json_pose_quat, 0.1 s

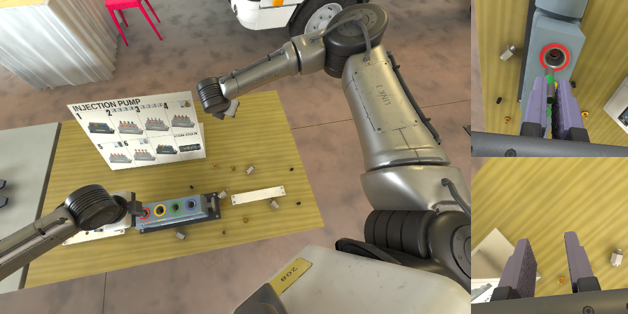R 552 -240 267, 24 -42 -87, -86 -50 0, 33. L 416 199 227, 0 0 -100, 93 -37 0, 10. Base. Camera 207 -32 784, 31 -21 -93, -57 -82 0
{"right": {"position": [0.552, -0.240, 0.267], "rotation": [0.125, 0.840, -0.482, 0.217], "gripper": 0.033}, "left": {"position": [0.416, 0.199, 0.227], "rotation": [0.001, -0.828, -0.560, -0.003], "gripper": 0.010}, "base": [0.000, 0.000, 0.000]}

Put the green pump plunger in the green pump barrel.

{"right": {"position": [0.553, -0.240, 0.267]}, "left": {"position": [0.394, 0.145, 0.226], "rotation": [0.000, -0.807, -0.591, -0.001], "gripper": 0.000}}
